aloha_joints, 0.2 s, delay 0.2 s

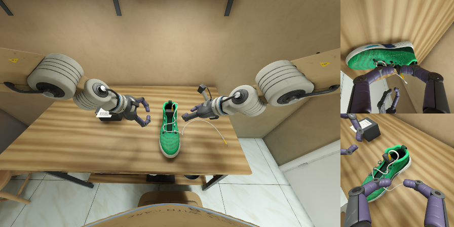R joints 120 31 -125 126 -27 -22 -137, 436 -78 155, 48 51 -71, 68 -73 -5, 24, tips 0 -20 130, 0 20 131. L joints 115 33 -116 122 -38 -14 -2, 435 91 148, 41 -47 -78, 91 16 38, 13, tips 0 15 130, 0 -14 130. Torso joints 453. Base. Head 0 48. Camera 104 0 521, 67 0 -75, 0 -100 0
[2.012, 0.583, -2.028, 2.127, -0.659, -0.242, -0.039, 0.10, 0.000, 0.015, 0.130, 0.000, -0.014, 0.130, 2.093, 0.536, -2.182, 2.191, -0.473, -0.381, -2.384, 0.19, 0.000, -0.020, 0.130, 0.000, 0.020, 0.131, 0.453, 0.000, 0.000, 0.000, -0.001, 0.837]

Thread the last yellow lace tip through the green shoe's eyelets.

[1.974, 0.628, -2.094, 2.136, -0.642, -0.266, -0.231, 0.10, 0.000, 0.016, 0.129, 0.000, -0.015, 0.130, 2.072, 0.689, -2.160, 2.173, -0.720, -0.160, -2.273, 0.19, 0.000, -0.020, 0.130, 0.000, 0.020, 0.130, 0.453, 0.000, 0.000, 0.000, -0.002, 0.835]
